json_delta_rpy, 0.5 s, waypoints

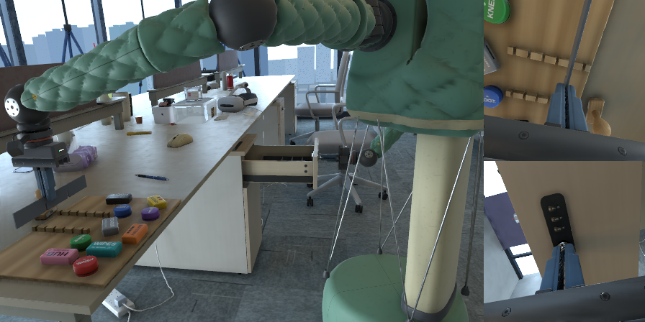R 450 -250 605, 87 49 0, 0 0 -100, 4. L 455 1006 841, 0 1 -100, 87 49 0, 2. Base. Camera -412 1295 1140, 64 -71 -29, -75 -66 -5

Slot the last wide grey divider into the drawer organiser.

{"right": {"position": {"x": -0.6, "y": -0.3, "z": 0.2}, "rotation": {"roll": 0.1, "pitch": 0.0, "yaw": -0.1}, "grip": 0.00}, "left": {"position": {"x": 22.7, "y": -187.0, "z": 33.5}, "rotation": {"roll": -0.2, "pitch": 0.1, "yaw": 0.0}, "grip": 0.00}, "base": {"forward": 0.0, "left": 0.1, "turn_left": 0.0}}
